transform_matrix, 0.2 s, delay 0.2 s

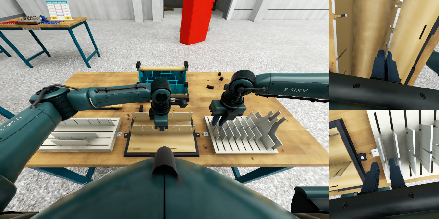R 397 -232 98, 0 0 -100, 0 -100 0, 20. L 390 12 74, 0 0 -100, -100 0 0, 2. Base. Head 0 48. Camera 108 0 507, 67 0 -74, 0 -100 0
right matrix: 1.000 0.000 0.005 0.397 0.000 -1.000 0.004 -0.232 0.005 -0.004 -1.000 0.098; gripper: 0.020
left matrix: 0.002 -1.000 0.003 0.390 -1.000 -0.002 0.001 0.012 -0.001 -0.003 -1.000 0.074; gripper: 0.002
base: 0.000 0.000 0.000
head: -0.001 0.837

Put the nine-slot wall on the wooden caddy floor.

right matrix: 1.000 0.001 0.004 0.397 0.001 -1.000 0.003 -0.232 0.004 -0.003 -1.000 0.098
left matrix: 0.002 -1.000 0.003 0.390 -1.000 -0.002 0.000 0.012 0.000 -0.003 -1.000 0.072; gripper: 0.020
